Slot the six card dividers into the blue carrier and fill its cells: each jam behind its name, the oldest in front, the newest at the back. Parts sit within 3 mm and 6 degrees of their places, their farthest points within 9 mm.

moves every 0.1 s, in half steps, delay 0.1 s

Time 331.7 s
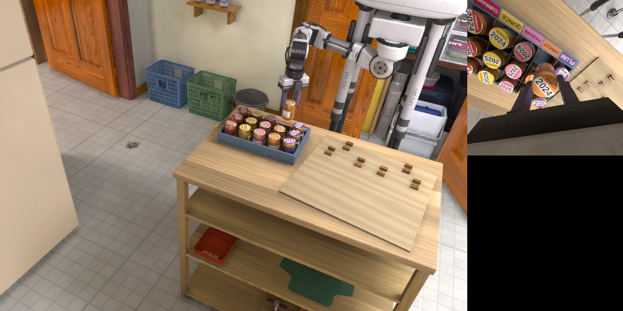C536 R567694598500600500594500535048e594650683

R498510504
R500502500
hold
hold
R500522500
R500548500
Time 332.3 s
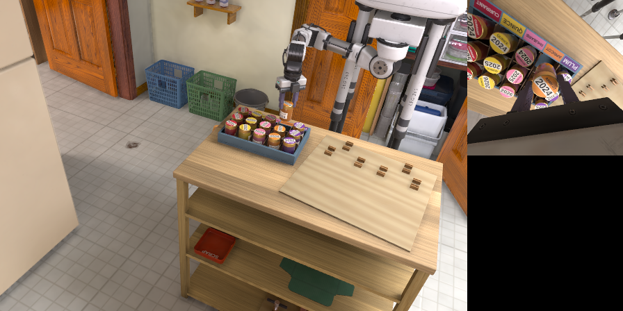C536 R566696599500600500594500535048e594651684

R502572501e500538504
R500578500e501536503
R502572501e501530503
R502560501
R500532500
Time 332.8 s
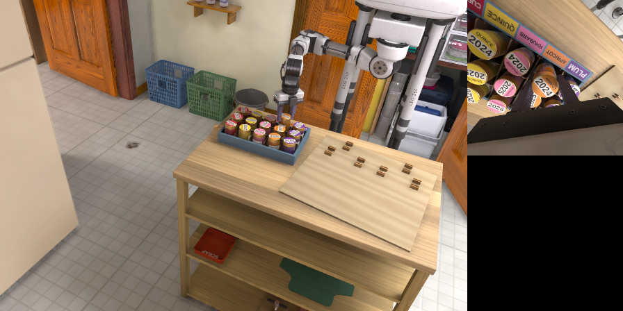C536 R566714599500600500594500535048e594660685

R500520500500500500519
hold
hold
hold
hold
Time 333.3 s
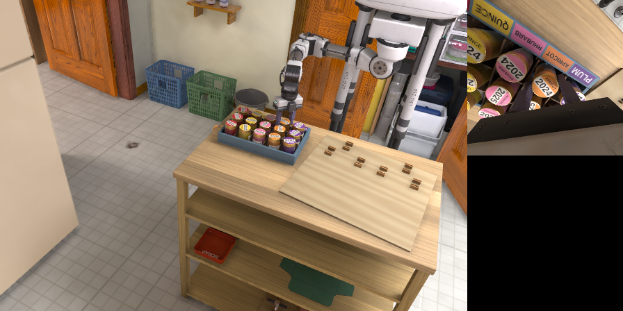C536 R566718599500600500594500535065e594661685

hold
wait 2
R500484500
R504462502
R521436508
R544422514500500500540e515462520
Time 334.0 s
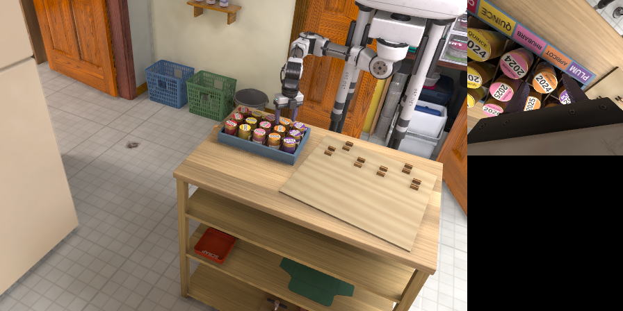C536 R568711599499600500594500535067e595658685

R570424525500500500540e527456533
R587434530501500498540
R587448530501500498540
R573454524501500498527
R551470518
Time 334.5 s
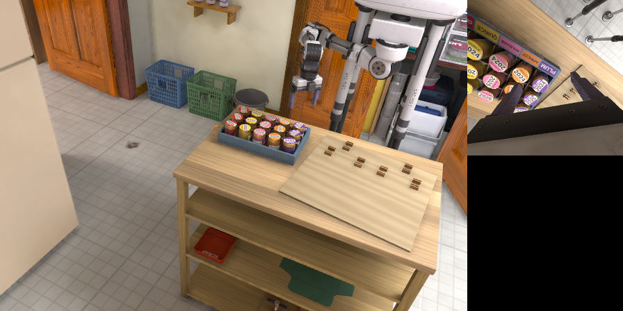C536 R587695606499600500594501535110e601650694

R532482511
R515492505
hold
hold
hold
